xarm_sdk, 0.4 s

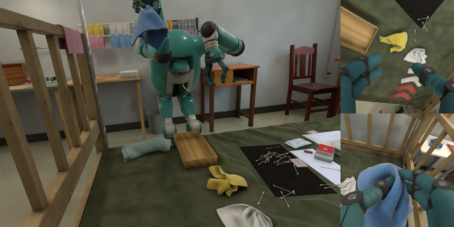R 708 -274 728, 85 -22 -48, -6 -94 34, 1, tips 0 -8 142, 12 10 145, -12 10 147. L 645 27 441, 30 5 -95, 86 41 29, 44, tips 0 31 145, 12 -30 146, -12 -30 147. Base. Camera 1448 -365 597, -93 19 -32, 22 97 -6
right.set_servo_cartesian([708.0, -274.1, 727.6, 145.0, -53.7, 26.1])
right.set_gripper_position(6)
right.move_thumb(0.0, -7.6, 142.2)
right.move_index(11.5, 10.3, 144.8)
right.move_middle(-11.5, 10.5, 147.2)
left.set_servo_cartesian([645.3, 27.2, 440.9, 163.0, 4.5, 114.1])
left.set_gripper_position(300)
left.move_thumb(0.0, 31.2, 145.3)
left.move_index(11.5, -30.3, 146.2)
left.move_middle(-11.5, -30.5, 146.6)
base.move(0.0, 0.0, 0.0)

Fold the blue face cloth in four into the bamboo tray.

right.set_servo_cartesian([713.6, -259.5, 726.6, 146.3, -54.7, 25.6])
right.set_gripper_position(0)
right.move_thumb(0.0, 4.9, 135.7)
right.move_index(11.5, -1.1, 139.7)
right.move_middle(-11.5, -7.0, 138.8)
left.set_servo_cartesian([644.6, 15.9, 456.6, 165.0, 19.5, 112.8])
left.set_gripper_position(301)
left.move_thumb(0.0, 32.0, 144.8)
left.move_index(11.5, -30.9, 146.2)
left.move_middle(-11.5, -30.4, 146.8)
